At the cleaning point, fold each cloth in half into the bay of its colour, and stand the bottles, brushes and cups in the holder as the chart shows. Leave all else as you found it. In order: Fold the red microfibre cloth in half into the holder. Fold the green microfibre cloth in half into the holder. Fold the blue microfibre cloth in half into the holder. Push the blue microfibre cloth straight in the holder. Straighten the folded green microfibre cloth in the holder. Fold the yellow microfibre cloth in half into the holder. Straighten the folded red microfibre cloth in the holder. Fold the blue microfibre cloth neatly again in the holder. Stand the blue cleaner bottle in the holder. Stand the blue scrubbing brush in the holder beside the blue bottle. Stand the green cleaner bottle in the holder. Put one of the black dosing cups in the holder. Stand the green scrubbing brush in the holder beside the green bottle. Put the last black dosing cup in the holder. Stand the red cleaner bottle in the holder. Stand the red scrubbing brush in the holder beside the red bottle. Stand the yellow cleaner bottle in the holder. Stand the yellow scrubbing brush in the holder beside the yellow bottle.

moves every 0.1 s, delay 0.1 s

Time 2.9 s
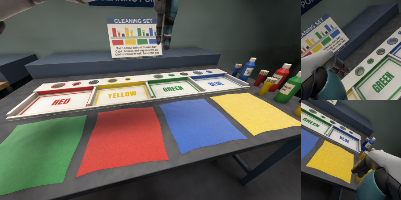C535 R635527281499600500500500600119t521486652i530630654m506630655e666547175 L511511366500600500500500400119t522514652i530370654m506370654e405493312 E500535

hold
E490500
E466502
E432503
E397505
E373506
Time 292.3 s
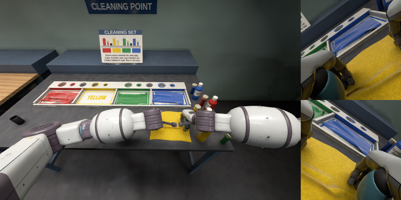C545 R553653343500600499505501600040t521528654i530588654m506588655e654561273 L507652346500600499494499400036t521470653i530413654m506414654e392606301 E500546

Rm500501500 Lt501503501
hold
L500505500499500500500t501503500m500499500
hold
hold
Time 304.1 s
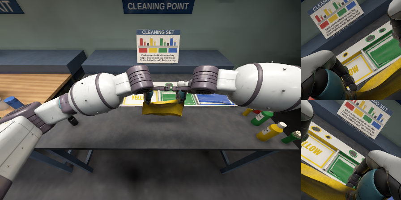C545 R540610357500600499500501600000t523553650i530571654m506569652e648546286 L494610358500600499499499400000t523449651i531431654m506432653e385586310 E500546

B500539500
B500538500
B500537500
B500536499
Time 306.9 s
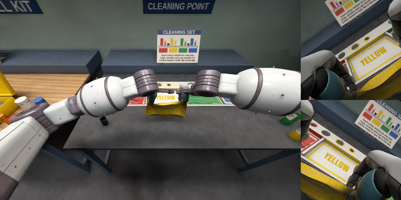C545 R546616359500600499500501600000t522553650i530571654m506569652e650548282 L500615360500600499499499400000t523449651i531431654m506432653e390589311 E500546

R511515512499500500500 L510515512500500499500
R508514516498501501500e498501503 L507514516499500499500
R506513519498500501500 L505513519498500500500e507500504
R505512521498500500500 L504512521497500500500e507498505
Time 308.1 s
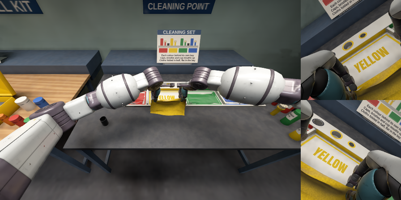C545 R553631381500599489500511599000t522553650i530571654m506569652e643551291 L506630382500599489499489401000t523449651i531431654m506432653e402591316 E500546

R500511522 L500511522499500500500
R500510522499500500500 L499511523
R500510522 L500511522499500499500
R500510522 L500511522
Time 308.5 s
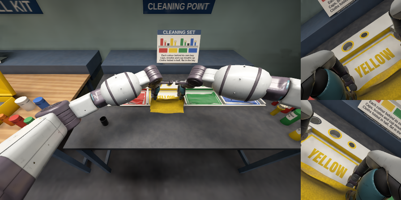C545 R553636390500599486500514599000t522553650i530571654m506569652e639553296 L506635391499599486499486401000t523449651i531431654m506433653e406591317 E500546

R500511522500501500500e488503512 L500511522e508498505
R500513521e488503512 L500512521
R500512521501500500500 L500511521502500500500
R500512521502500500500 L500512520
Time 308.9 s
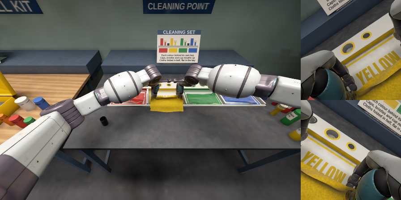C545 R553639398500599485501515599000t522553650i530570654m506569652e634555301 L506638399500599485499485401000t523449651i531431654m506433653e409590319 E500546

R501512521503500500500 L500512520502500500500
R500513520 L500513520502500500500
R500513519 L500513520502500500500
R499510517 L500511517
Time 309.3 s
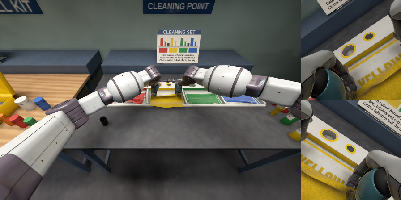C545 R553645407500599487501513599000t522553650i530570654m506569652e629558305 L506644408500599487499487401000t523449651i531431654m506433653e413591320 E500546

R500508512 L499509512
R500504506
L500501501
hold
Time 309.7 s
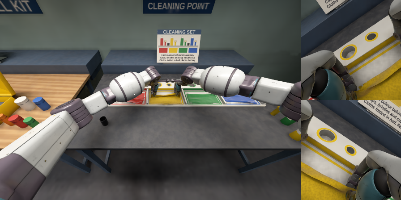C545 R553648412500599487501513599000t522553650i530570654m506569652e626560307 L506647413500599488499488401000t523450651i531431654m506433653e416592320 E500546

hold
hold
R500501501 L500501501
R500502503501500500500 L500501503
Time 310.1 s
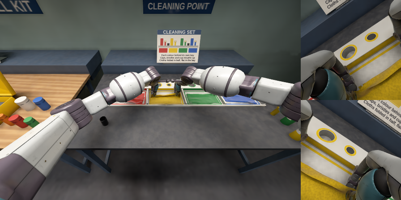C545 R553648412500599488501512599000t522553650i530570654m506569652e626560307 L506647414500599488499488401000t523449651i531431654m506433653e416592321 E500546

R500502504e498498502 L500501505501500500500
R500502505501500500500 L500501506
R500501506501500500500 L500502506501500500500
R500503505501500500500 L500503505501500500500
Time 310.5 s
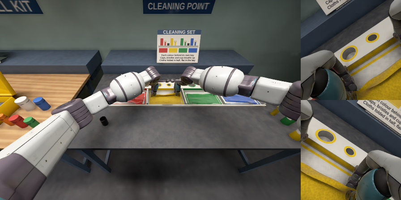C545 R553649414500599489501511599000t522553650i530570654m506569652e625560308 L506648416500599489499489401000t523449651i531431654m506433653e417592321 E500546

R501503506502500500500 L500503505502500500500e500498501
R500502505503500500500 L500502505503500500500
R500502505503500500500 L499501506504500500500
R500502505503500500500 L500502505503500500500
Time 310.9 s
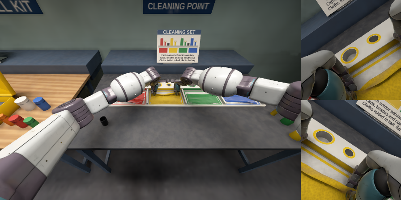C545 R553650417500600492501508600000t522553650i530570654m506569652e624561308 L507649418500600492499492400000t523449651i531431654m506433653e418591321 E500546

R500502505503500500500 L500503505503500500500
R500501505503500500500 L500502504503500500500
R500501503502500500500
R500500501
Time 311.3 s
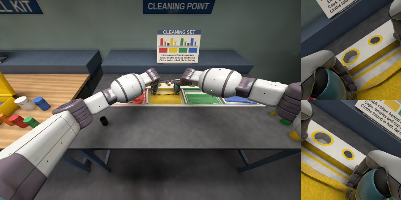C545 R553651419500600495501505600000t522553650i530570654m506569652e624562308 L506649420500600496499496400000t523449651i531431654m506433653e418592321 E500546

L500500500
hold
hold
R500497499501500500500 L500496499
R500491498 L500491498501500500500
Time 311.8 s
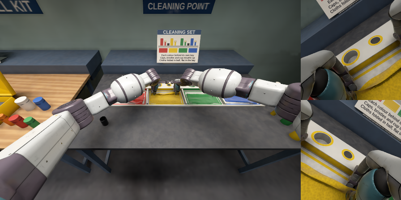C545 R553651419500600496501504600000t522553650i530570654m506569652e624562308 L506649420500600496499496400000t523449651i531431654m506433653e418592321 E500546

R500483496501500500500 L500483496502500500500
R500476494502500500500 L500478494502500500500
R500473493502500500500e511486494 L500473493502500500500
R500473492502500500500e511485494 L500473493502500500500
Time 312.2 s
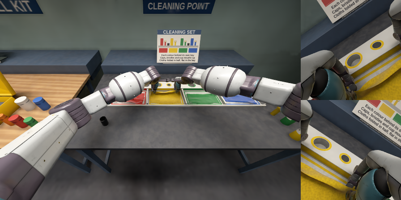C545 R553643417500600499501501600000t522553650i530570654m506569652e626560306 L506642418500600498499498400000t523449651i531431654m506433653e415591321 E500546

R500473492502500500500m500497499 L500473493502500500500
R500473492503500500500 L499473493502500500500e491489502
R500475491503500500500 L500474491503500500500e491489502
R501477490503500500500t501512496 L500477490503500500500
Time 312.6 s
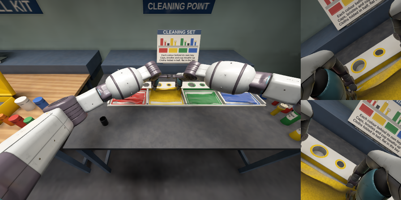C545 R553633414500600503501497600000t522553650i530570654m506569652e631555304 L506631415500600502499502400000t523449651i531431654m506433653e412588321 E500546

R501484488502500500500 L500485487503500500500
R500491485503500500500i499488496 L500491485503500500500
R500501481503500500500m500497499 L500500481503500501500
R500507479504500500500t501512495 L500507479503500500500
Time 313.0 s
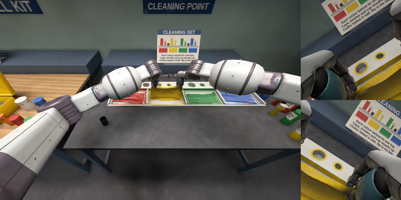C545 R553627409500600507501493600000t522553651i530571654m506569653e635553300 L506626410500600507499507400000t523449651i531431654m506432653e408586321 E500546

R500510477504500500500i499487495m500496499e512505486 L500511476503500500500
R500512475503500500500t502513495e512505486 L500512475503500500500
R500511474503500500500e512505485 L500511474504500501500e489509490
R500511473503500500500e512507484 L499511473504500500500e488509490
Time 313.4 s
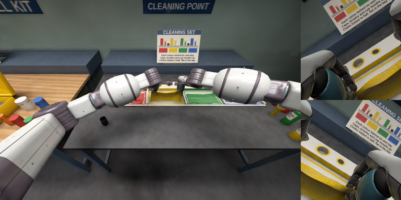C545 R553631400500599512501488599000t522553651i530570654m506568653e640555294 L506630401500599512499512401000t523449651i531431654m506432653e403591317 E500546

R500509473504500500500e512507483 L500509472504500500500e489509490
R501509472505500500500e512508483 L500509471504500500500e490511489
R501507472505500500500e512507483 L500507472504500500500e491510489
R500507471505500500500e511507483 L500506472505500500500e492510489
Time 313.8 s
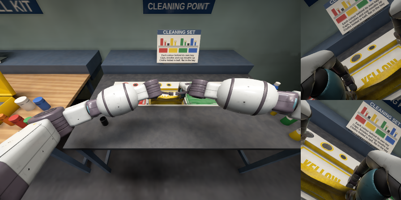C545 R553634390500598517501483598000t522553651i529570654m506568653e645558288 L506633391500598518499518402000t523449651i531431654m506432653e399595312 E500546

R500508472505500500500e510507483 L500508472505500500500e492511489
R500509472505500500500 L500509473505500501500e493511489
R500510474505500500500 L500511473504500501500e494511489
R500512474505500500500 L501511474505500500500e495511489
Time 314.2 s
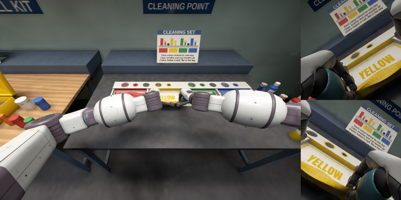C545 R553637378500597525501475597000t522553651i529570654m506568653e649561281 L506636379500597526499526403000t523449651i531431654m506432653e395599308 E500546

R500513475505500500500 L500514474505500500500e494513488
R501514475505500500500 L500514475505500500500e495513488
R500514474505500500500 L500514474505500500500e496513487
R500515474505500500500 L500513474505500500500e497512487
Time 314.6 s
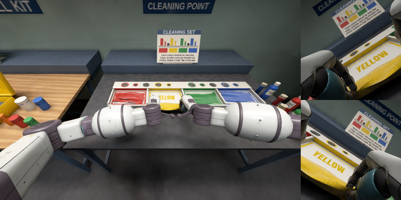C545 R553642368500595532501468595000t522553651i529570654m506568653e652565275 L506641369501595532499532405000t523449651i531430654m506432653e393604303 E500546

R500514474506500500500 L500514474506500501500e497513486
R500514474507500500500 L500514474507500500500e498514486
R500514474507500500500 L500514473507500500500e498514486
R500514474507500500500 L500513474507500500500e498513486
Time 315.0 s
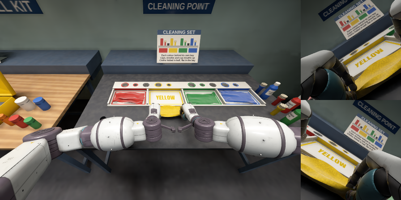C545 R552647357500591540501460591000t522553651i529570654m506568653e654569269 L506646359501591541499541409000t523449651i531430654m506432653e391609297 E500546

R500511478507500500500 L500511478506500501500e499511488
R500508482505500500500 L500509482505499500500e500509491
R500505489503500500500 L500505489
L500502495501500500500
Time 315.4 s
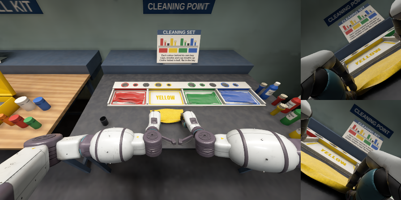C545 R552651349500588548501452588000t522553651i529570654m506568653e654574264 L506650350501588548500548412000t522449651i531430654m506432653e390614292 E500546

R501501500
hold
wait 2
R500500500
R500501499t501510496i500489496m500497499 L500501500t501488496i499511496m500503499
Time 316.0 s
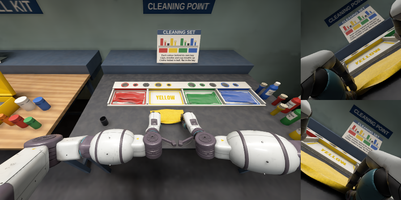C545 R552652349500588548501452588000t522553651i529570654m506568653e655574263 L506650350501588548499548412000t522449651i531430654m506432653e390614292 E500546

Rt500499500i500497499m500503500 L499502499t500499499i499502498m500497500
R500501498t500493502i500501500m500504501 L500502498t499506502i499498500m499496501
R500501498t500488502i500506500m500508501 L500501498t499511502i499493500m499492501
R500501498t500483502i500511500m500510501 Lt499516502i500489501m500489501
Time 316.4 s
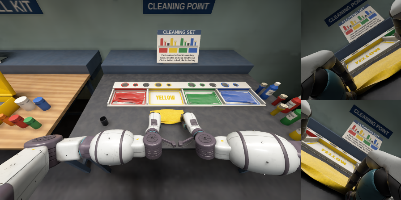C545 R552652348500588548501452588001t522549652i530570654m506571654e655574263 L506651349501588548500548412002t522452652i530430654m506429653e390615292 E500546

Ri500510501 L500501499m500491501
Rt499487501 Lt499514501i500495500
Rt499488501i500501500 Lt499513502i500499500m500499500
Rt499487502 L500502499t499514502
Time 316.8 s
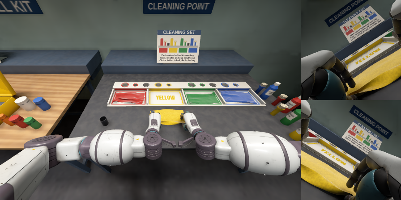C545 R553652348500587549501451587019t522541651i530581655m506580654e655574263 L506651349501588548500548412018t522458651i530419654m506419655e390615292 E500546

Rt499487503 Lt499514503
R500502498499500499500t499487503 L500502498t499515503
R500500497497500499500t499486503 L500500497497500501500t499515503
R500498495494500500500t499485503 L499498495494500501500t499515503
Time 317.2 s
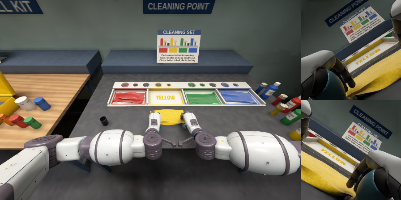C545 R553651348501588548501452588020t522539652i530580654m506580654e655574263 L506650349501588548500548412021t522461652i530420655m506420654e390615292 E500546

R500495493491500500500 L499495493491500501500t499515503
R500493492488500500500t499488502 L499493491489501501500t499513502
R500491492486500499500 L500491492487501500500t499509501e501493507
R500489493486500500500t500497500i500501500m500501500 L500489494486500500500t500501500i500499500m500499500e502491509
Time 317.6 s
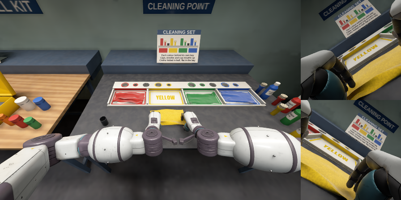C545 R553650345501592539501461592031t521528654i530580654m506580654e656571263 L506648346500592539499539408033t521473655i530420655m506420654e390614292 E500546

R499488495486500500500t501507499 L500488496486500500500t501492499e504491510
R500488498486500500500i500503500m500503500 L500488498487500500500i500498500m500498500e504493510
R499488502487500500500m500502500 L500488502487500500500m500498500e504493511
R500488505487500500500t500501499i500503500m500503500 L500487506487500500500t500498499i500497500m500497500e506492511
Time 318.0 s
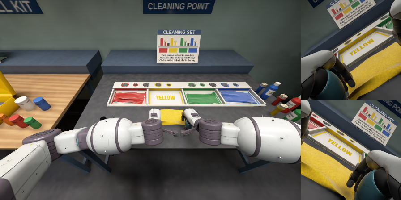C545 R553646342501598521501479598031t521530654i530581654m506581654e657565265 L506644344500598521499521402031t521470654i530419655m506419654e391611296 E500546

R499489509488500500500 L500489508488500500500t500500499e506491510
R500491510489500500500i500502500m500502500 L501491510490500500500
R500494509492500500500t500498500i500502500m500502500 L500494509492500500500t500502500i500498500m500497500
R500496507495500500500m500502500 L500496508494500500500i500498500m500498500
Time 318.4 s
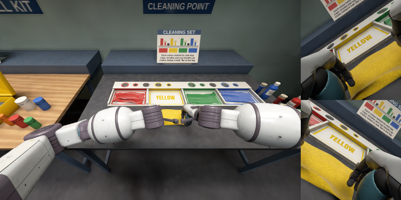C545 R553641345501600503501497600033t522531653i530584654m506585654e656561269 L506640346500600504499504400032t522468653i530416655m506416654e393608300 E500546

R500498504497500500500
Lt500501500
R500500500
hold
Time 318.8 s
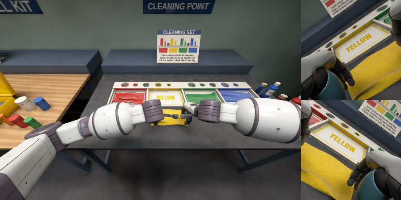C545 R552640346501600499501501600036t521530653i530586654m506586654e655559271 L506639347500600500499500400035t521470653i530414655m506414654e394607301 E500546

hold
hold
hold
L499501501
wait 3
